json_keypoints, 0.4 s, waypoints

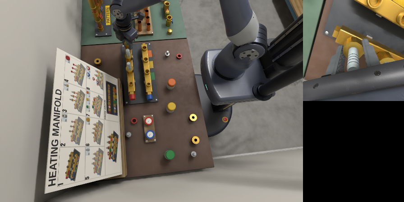R 544 -166 105, -1 0 -100, -68 74 0, 35. Base. Camera 507 369 801, -7 -31 -95, -99 12 3
{"arm": {"points": [544.6, -166.2, 225.0, 562.4, -186.6, 104.9, 525.1, -146.2, 105.1]}, "base": [0.0, 0.0, 0.000]}

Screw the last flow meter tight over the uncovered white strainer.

{"arm": {"points": [544.1, -166.3, 226.1, 565.2, -191.5, 105.9, 521.1, -141.2, 106.3]}, "base": [-0.2, 0.0, 0.000]}
